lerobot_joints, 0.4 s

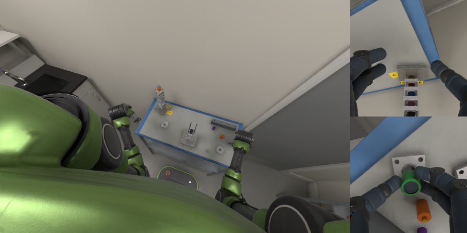R joints 7 -5 100 -19 -60 -150, 490 -297 60, 0 1 -100, -84 54 1, 17, tips 0 -17 145, 12 15 146, -12 19 147. L joints 41 -13 128 1 -71 -155, 384 431 183, 26 -16 -95, 50 86 0, 58, tips 0 38 145, 12 -37 146, -12 -37 147. Torso joints 772. Base. Camera 94 23 910, 46 17 -87, 34 -94 0
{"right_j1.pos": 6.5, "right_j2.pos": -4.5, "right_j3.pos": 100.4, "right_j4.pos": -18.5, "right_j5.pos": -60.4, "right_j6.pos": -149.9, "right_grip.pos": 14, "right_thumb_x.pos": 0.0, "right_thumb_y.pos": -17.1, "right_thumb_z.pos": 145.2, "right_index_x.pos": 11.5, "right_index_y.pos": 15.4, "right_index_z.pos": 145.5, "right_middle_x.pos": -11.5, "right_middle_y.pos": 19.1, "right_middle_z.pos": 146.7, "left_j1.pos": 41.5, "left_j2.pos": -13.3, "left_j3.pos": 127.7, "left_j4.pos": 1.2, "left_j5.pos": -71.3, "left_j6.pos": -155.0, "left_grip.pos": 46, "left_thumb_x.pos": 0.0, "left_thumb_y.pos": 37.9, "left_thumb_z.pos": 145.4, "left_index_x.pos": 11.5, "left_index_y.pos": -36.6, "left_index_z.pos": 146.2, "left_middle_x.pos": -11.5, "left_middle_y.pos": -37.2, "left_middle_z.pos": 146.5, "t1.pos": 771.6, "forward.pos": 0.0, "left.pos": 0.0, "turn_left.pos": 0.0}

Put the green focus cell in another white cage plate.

{"right_j1.pos": 7.4, "right_j2.pos": -3.9, "right_j3.pos": 96.8, "right_j4.pos": -17.5, "right_j5.pos": -58.5, "right_j6.pos": -150.2, "right_grip.pos": 1, "right_thumb_x.pos": 0.0, "right_thumb_y.pos": -12.2, "right_thumb_z.pos": 143.4, "right_index_x.pos": 11.5, "right_index_y.pos": 14.1, "right_index_z.pos": 144.7, "right_middle_x.pos": -11.5, "right_middle_y.pos": 12.0, "right_middle_z.pos": 144.5, "left_j1.pos": 41.5, "left_j2.pos": -13.3, "left_j3.pos": 127.7, "left_j4.pos": 1.3, "left_j5.pos": -71.3, "left_j6.pos": -155.0, "left_grip.pos": 46, "left_thumb_x.pos": 0.0, "left_thumb_y.pos": 38.2, "left_thumb_z.pos": 145.4, "left_index_x.pos": 11.5, "left_index_y.pos": -36.7, "left_index_z.pos": 146.2, "left_middle_x.pos": -11.5, "left_middle_y.pos": -37.0, "left_middle_z.pos": 146.2, "t1.pos": 771.6, "forward.pos": 0.0, "left.pos": 0.0, "turn_left.pos": 0.0}
